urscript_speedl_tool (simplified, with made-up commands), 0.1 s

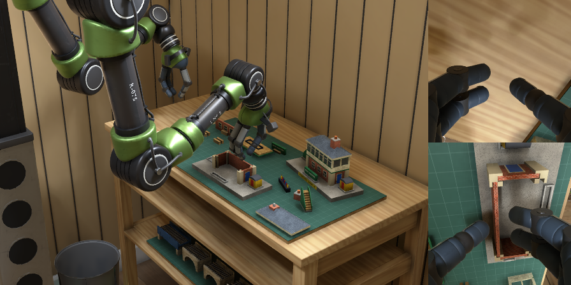R 70 776 1546, -21 98 6, -76 -12 -64, 18, tips 0 -18 145, 12 17 146, -12 17 146. L -131 770 1954, 0 100 0, 83 0 -56, 18, tips 0 18 145, 12 -17 147, -12 -17 147. Base. Camera 862, -1 44 90, 100 1 0

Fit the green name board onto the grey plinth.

right: speedl(in_tool([-0.043, -0.141, -0.049, 0.05, 0.15, 0.05]), a=5)
right: rq_move(231)
right: set_thumb([0.000, 0.050, -0.007])
right: set_index([0.000, -0.049, -0.007])
right: set_middle([0.000, -0.039, -0.008])
left: speedl(in_tool([0.000, 0.000, 0.000, 0.00, 0.00, 0.00]), a=5)
left: rq_move(220)
left: set_thumb([0.000, 0.000, 0.000])
left: set_index([0.000, 0.000, 0.000])
left: set_middle([0.000, 0.000, 0.000])
set_base([0.000, 0.000, 0.00])
